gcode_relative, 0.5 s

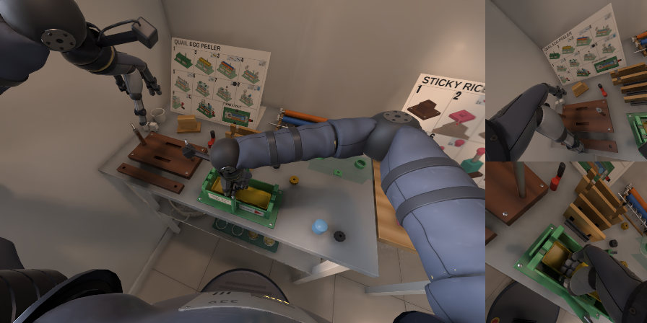R 379 78 29, -40 9 -91, 89 -20 -41, 3, tips 15 39 123, 23 56 124, 6 57 124, -10 41 58, -22 39 53. L 471 271 282, 0 0 -100, -99 -17 0, 96, tips 15 12 123, 24 -105 124, 6 -106 125, -10 -40 66, -21 -39 60. Base. Head 6 52. Camera 125 8 540, 61 7 -79, 11 -99 0

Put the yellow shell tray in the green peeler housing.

T1 G91 G1 X7.8 Y-1.7 Z22.3 A0.0 B0.0 C0.0 S27.1
T1 M100 (thumb) -0.7 -7.1 0.3
T1 M100 (index) 1.6 4.3 1.2
T1 M100 (middle) 1.1 3.0 0.6
T1 M100 (ring) -0.2 0.2 2.8
T1 M100 (little) -0.4 0.2 2.4
